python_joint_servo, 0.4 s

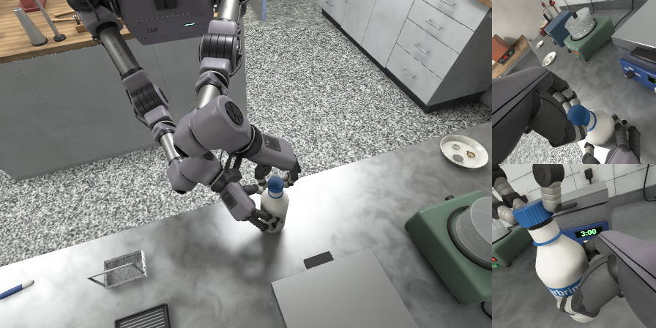R joints 45 -19 45 -150 42 -165, 690 169 990, 3 81 -59, 100 -4 0, 64, tips 15 12 124, 24 91 128, 5 90 125, -12 43 56, -28 40 51. L joints 78 -18 22 -41 -105 93, 693 172 1111, 0 0 -100, -9 -100 0, 31, tips 15 -24 125, 23 -71 125, 5 -70 125, -12 -43 56, -28 -40 51. Torso joints 461. Base. Camera 1001 50 1634, -58 11 -81, 23 97 -3
right.servo_j([0.778, -0.326, 0.788, -2.613, 0.737, -2.883])
right.gripper.move(0.064)
right.move_thumb(0.015, 0.012, 0.124)
right.move_index(0.024, 0.091, 0.128)
right.move_middle(0.005, 0.090, 0.125)
right.move_ring(-0.012, 0.043, 0.056)
right.move_little(-0.028, 0.040, 0.051)
left.servo_j([1.360, -0.320, 0.375, -0.722, -1.839, 1.630])
left.gripper.move(0.031)
left.move_thumb(0.015, -0.024, 0.125)
left.move_index(0.023, -0.071, 0.125)
left.move_middle(0.005, -0.070, 0.125)
left.move_ring(-0.012, -0.043, 0.056)
left.move_little(-0.028, -0.040, 0.051)
torso.move(0.461)
base.move(0.000, 0.000, 0.000)

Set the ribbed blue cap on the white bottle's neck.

right.servo_j([0.778, -0.326, 0.787, -2.610, 0.736, -2.885])
right.gripper.move(0.049)
right.move_thumb(0.018, 0.053, 0.113)
right.move_index(0.024, 0.079, 0.128)
right.move_middle(0.005, 0.062, 0.119)
left.servo_j([1.340, -0.319, 0.364, -0.722, -1.815, 1.649])
left.gripper.move(0.017)
left.move_thumb(0.017, -0.037, 0.121)
left.move_index(0.023, -0.065, 0.124)
left.move_middle(0.005, -0.064, 0.123)
left.move_ring(-0.012, -0.042, 0.057)
left.move_little(-0.027, -0.040, 0.051)
